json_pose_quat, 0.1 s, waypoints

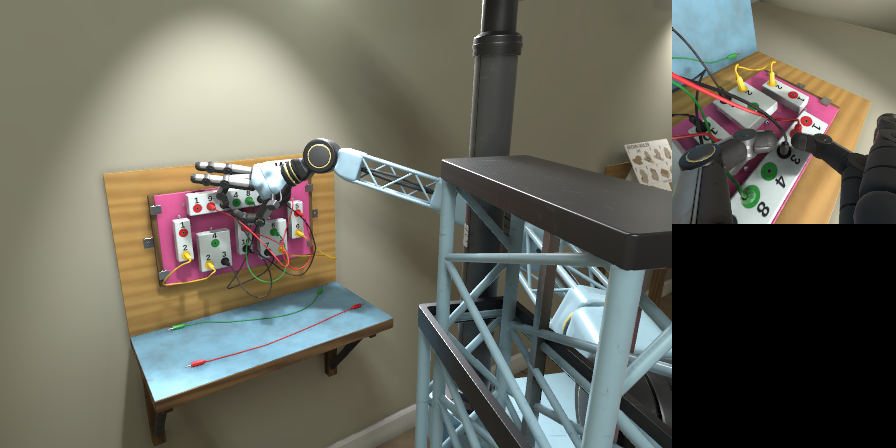R -470 752 1054, -85 22 -48, -53 -23 82, 16, tips 0 -21 157, 30 120 161, 0 19 159, -30 120 161. Base. Camera -368 -365 1342, 14 95 -29, 99 -16 -1
{"arm": {"position": [-0.470, 0.752, 1.054], "rotation": [0.232, 0.640, -0.575, -0.453], "gripper": 0.016, "thumb": [0.000, -0.021, 0.157], "index": [0.030, 0.120, 0.161], "middle": [0.000, 0.019, 0.159], "ring": [-0.030, 0.120, 0.161]}, "base": [0.000, 0.000, 0.000]}

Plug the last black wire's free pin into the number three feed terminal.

{"arm": {"position": [-0.449, 0.734, 1.060], "rotation": [0.231, 0.641, -0.573, -0.455], "gripper": 0.023, "thumb": [0.000, -0.024, 0.158], "index": [0.030, 0.125, 0.157], "middle": [0.000, 0.022, 0.160], "ring": [-0.030, 0.125, 0.157]}}
